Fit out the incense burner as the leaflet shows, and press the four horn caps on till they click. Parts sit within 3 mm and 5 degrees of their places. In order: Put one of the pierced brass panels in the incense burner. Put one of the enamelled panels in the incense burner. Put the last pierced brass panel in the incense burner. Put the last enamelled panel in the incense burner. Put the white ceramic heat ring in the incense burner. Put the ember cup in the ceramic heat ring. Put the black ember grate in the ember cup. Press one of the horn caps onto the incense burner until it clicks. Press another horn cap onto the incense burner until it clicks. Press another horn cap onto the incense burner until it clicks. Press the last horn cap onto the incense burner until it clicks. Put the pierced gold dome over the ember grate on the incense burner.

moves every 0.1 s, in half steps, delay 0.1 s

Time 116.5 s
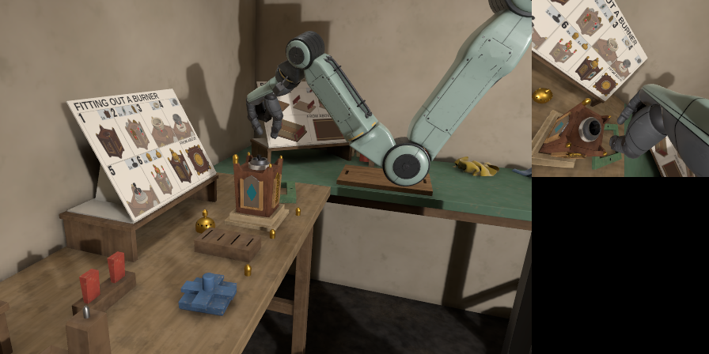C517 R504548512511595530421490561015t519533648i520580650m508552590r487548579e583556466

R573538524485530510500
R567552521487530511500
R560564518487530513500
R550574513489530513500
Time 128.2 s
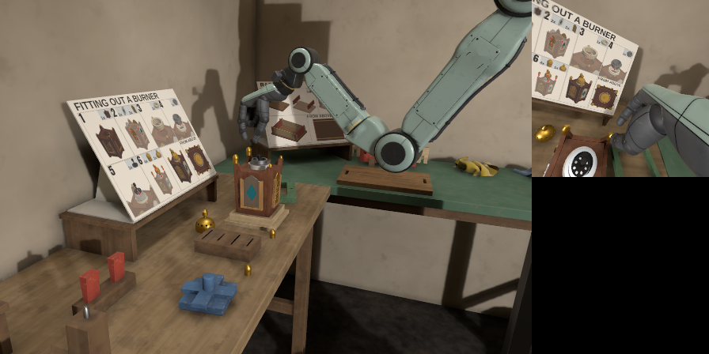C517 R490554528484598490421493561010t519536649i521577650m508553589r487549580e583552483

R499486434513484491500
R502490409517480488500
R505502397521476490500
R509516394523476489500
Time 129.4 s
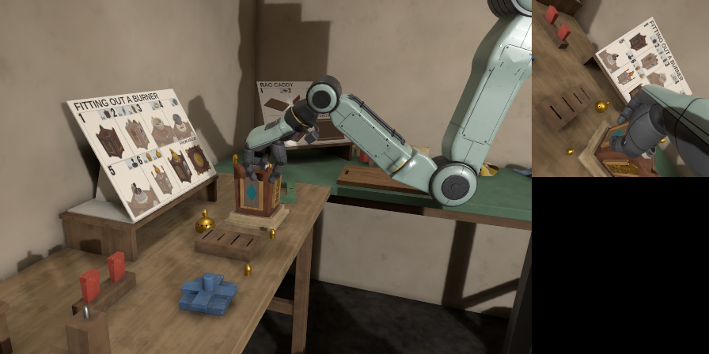C517 R501574482495594533401491513015t519532649i520579650m508552589r487549580e607564457

R531588491
R524574497
R516554502
R508536501
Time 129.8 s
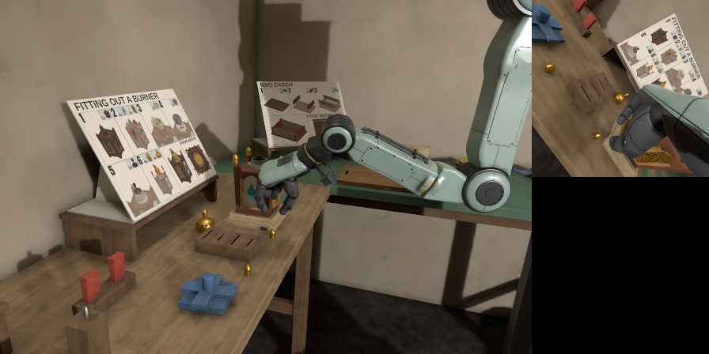C517 R508594479495593535401491510015t519532649i520579650m508552589r487549580e623566455

R504520500
hold
hold
R500500500
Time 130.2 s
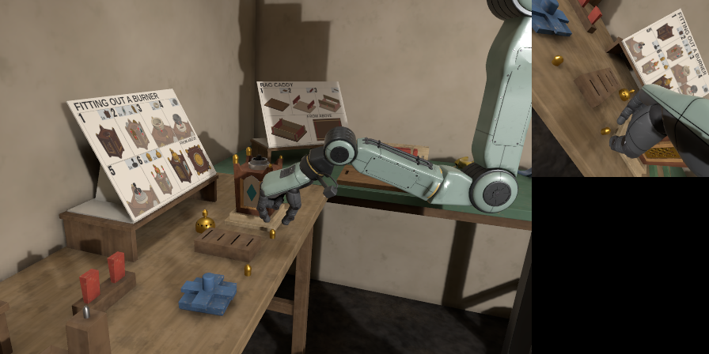C517 R509599479494594535401491510015t519532649i520579650m508552589r487549580e626566455

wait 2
R494512503
R489524505
R491528507
R497528506
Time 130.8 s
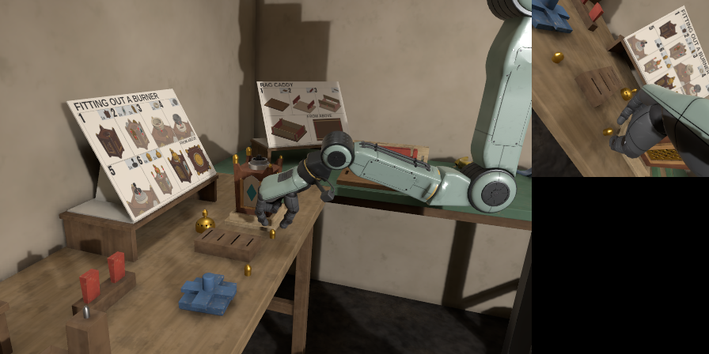C517 R508602480495594535401491510015t519532649i520579650m508552589r487549580e625566455

R500524504
R500518502
R498510502
hold
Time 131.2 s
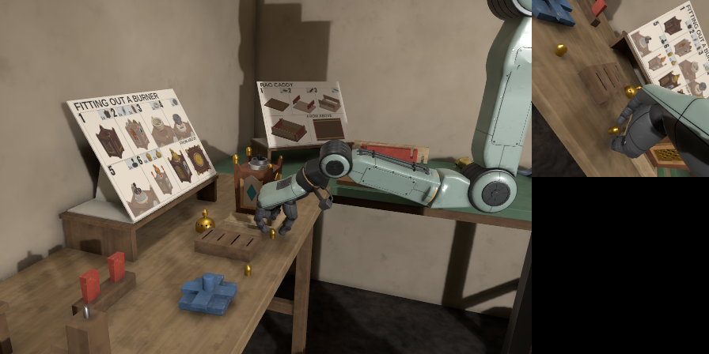C517 R507607481495594535401491510015t519532649i520579650m508552589r487549580e625566455

R498502500
hold
hold
R500500500
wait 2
Rt500505500i500496500
Rt500506500i500495500
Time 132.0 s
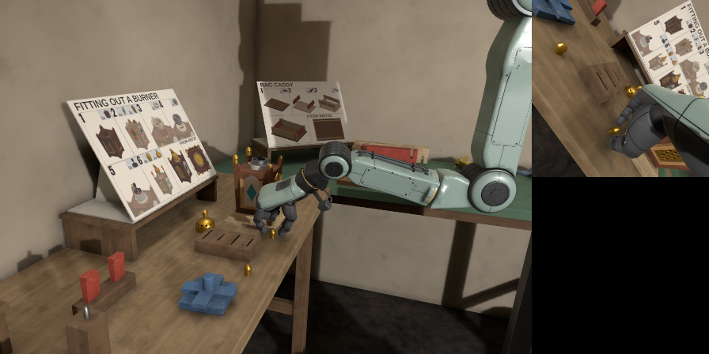C517 R507608481495594535401491510015t519532649i520579650m508552589r487549580e625566455

Ri501495500
Rt501505500i501494500
Rt500504500i500495500
Rt500504500i500495500
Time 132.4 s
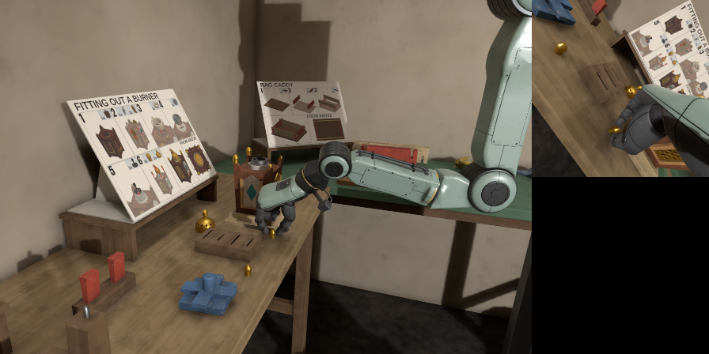C517 R507608481495594535401491510006t519538649i521574650m508552589r487549580e625566455

Rt500502499i500497499
Rt501506498i501494498m500500498r500500498
Rt501510497i502490496m500500496r500500496
Rt501511497i502490497
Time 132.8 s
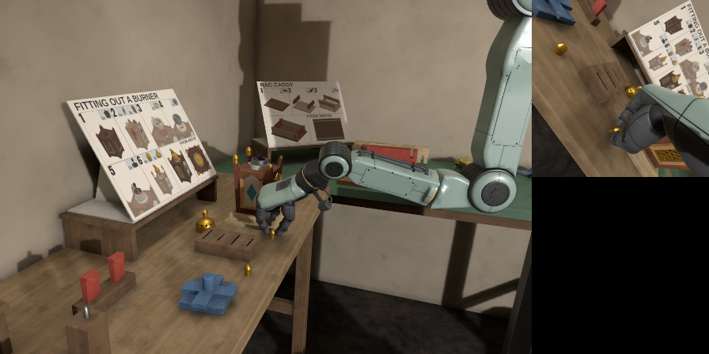C517 R507608481495594535401491510003t519539649i521571650m508552589r487549579e625566455

R500490498t501512497i502489497m500500496r500500497
R499474494m500500496r500500497
R499450492i501489496m500500496r500500497
R499426492t501512496i501488496m500500496r500500497
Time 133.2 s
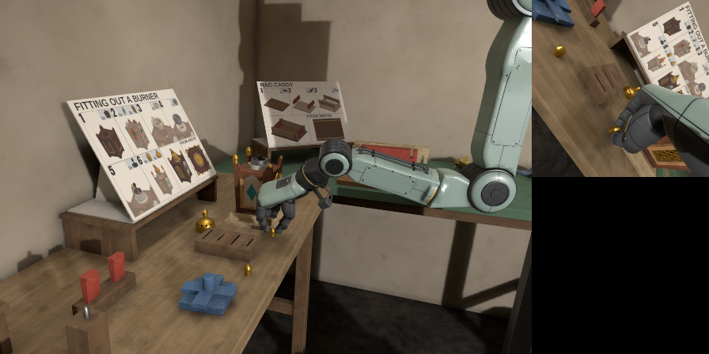C517 R507604480494594535401490510002t519541649i522570650m508552583r487549574e624566455

R499410494t502513496i502487496m500500496r500501497
R498404498t502515495i503486495r500501497
R497400506m500500497r500501497
R498400516i502486495m500501497r500501497
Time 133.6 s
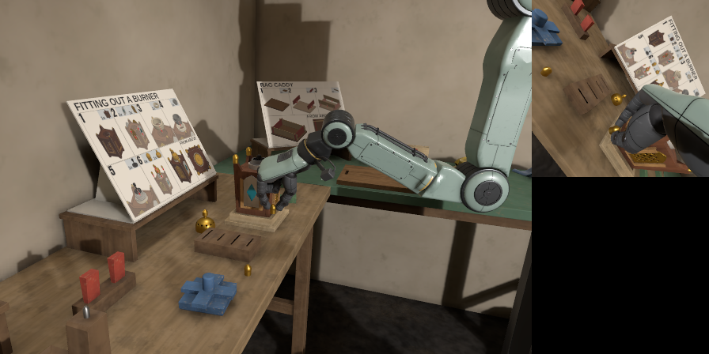C517 R507586479494594535401490510002t519541648i522570650m508552579r487550571e620566456

R495404527
R492408537500500498500
R491422545
R494444553
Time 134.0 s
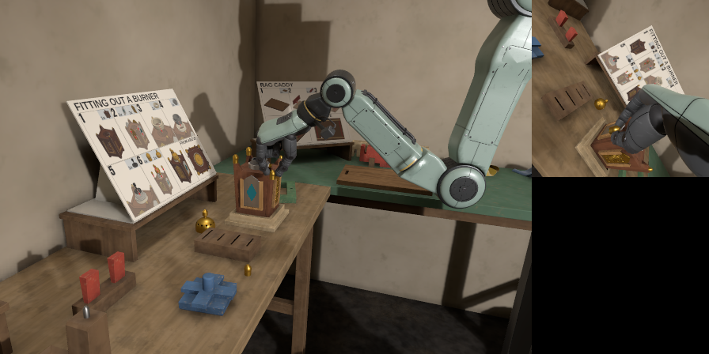C517 R506565485494594535401490509002t519541648i522570650m508553576r487551568e607564458

R497468551
R500492536
R500504520
R499506508
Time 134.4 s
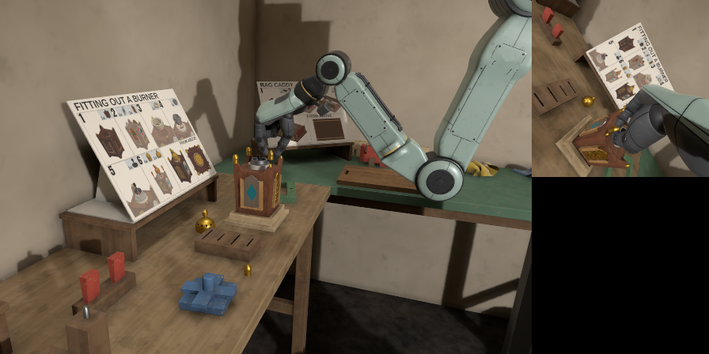C517 R505557495495594534401491509002t519541648i522570650m508554576r487551568e600562462

hold
hold
hold
R502500502
hold
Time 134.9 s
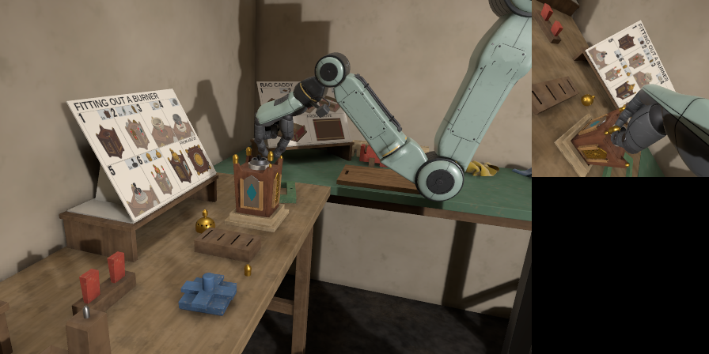C517 R505558496495594535401491510002t519541648i522570650m508554576r487551568e600562462

hold
hold
R500506502t503522492i504478491r500501500
R501512506t504528489i505473488
R500510504t504529489i505472488
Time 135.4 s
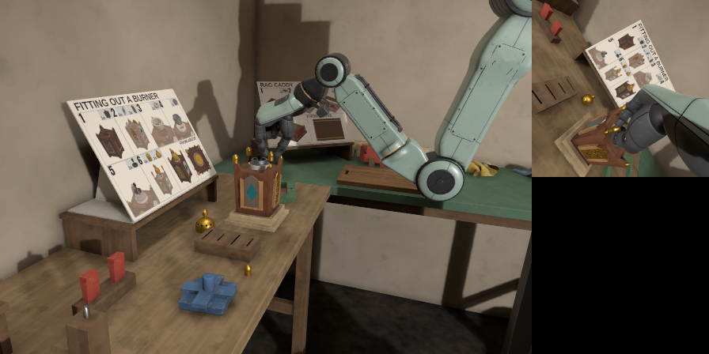C517 R505559496495594535401491510002t520541648i522570650m508554576r487551568e601563462

Ri505472487
R500502500m500501500
R500504500
R500504500
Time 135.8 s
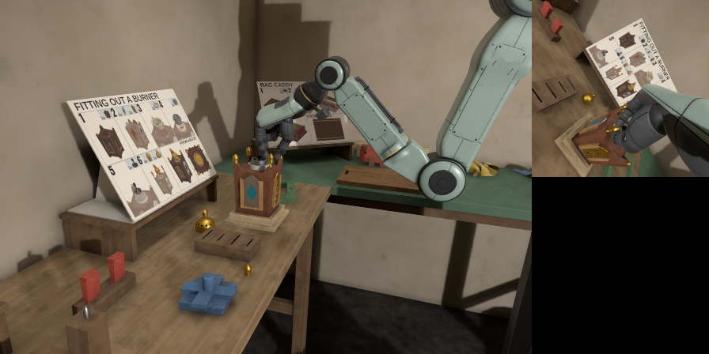C517 R505560497495594535401491510001t519542648i521569650m508554576r487552568e601563462

R500504500
R500506500
R502510500
R502512500
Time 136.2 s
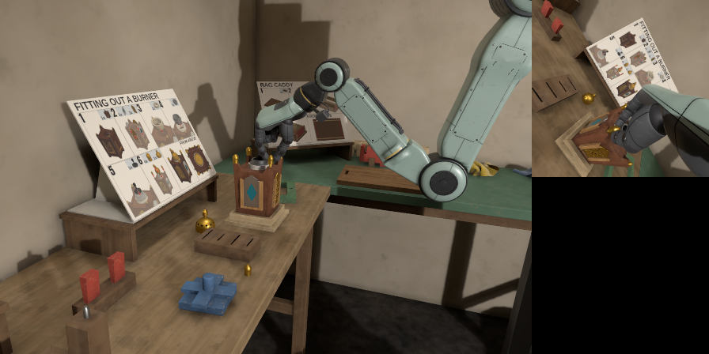C517 R505561497495594535401491510001t519542648i522569650m508554576r487552568e602563461

R500514502
R500514502
R500512502
R500514502
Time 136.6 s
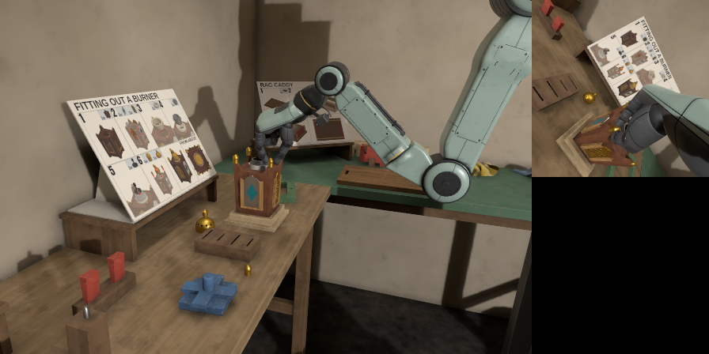C517 R505563497494594535401490510001t519542648i521569650m508554576r487552568e604563461

hold
hold
R500508504t502515495i502485495
R502506502t500499500i500499500
R500506502i500501500
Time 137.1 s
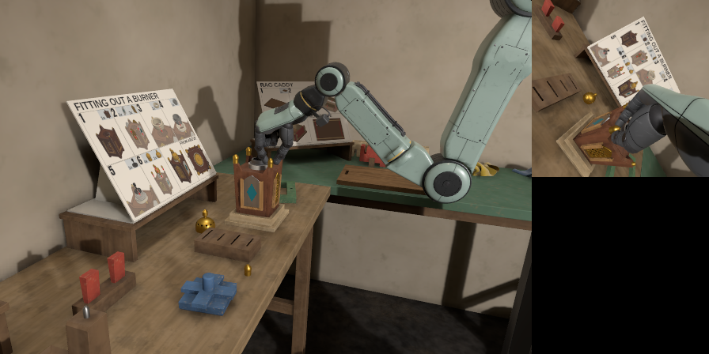C517 R505563497494594535401490509002t519541648i521570650m508554576r487552568e604563461

R500504502
R500498502
R500494500
R500494500
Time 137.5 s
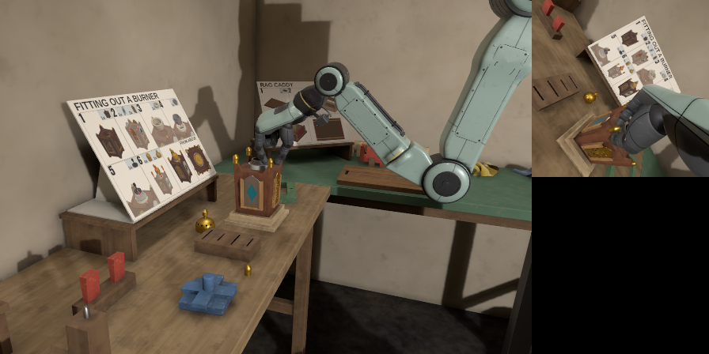C517 R505564497495594535401491510005t519540648i521572650m508554576r487552568e604563461

R500492500i500498499
R500490498i500497499
R500488498
R500484498t501500500i500499500m500498514r500497512
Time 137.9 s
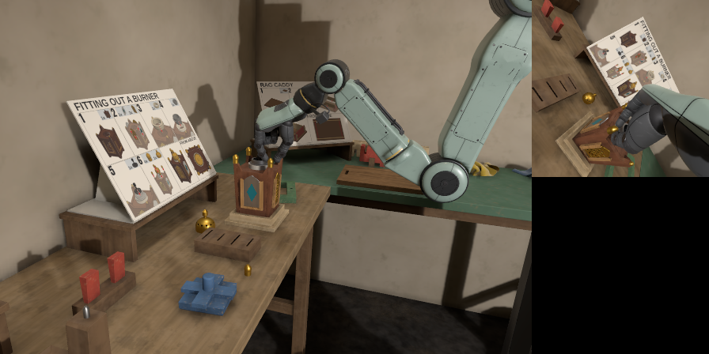C517 R505562497495594535401491510003t519540648i521571650m508554576r487552568e603563461

R500480498i500502501m500498513r500497511
R502482500r500498509
R502484500r500500503
R500490500m500500501
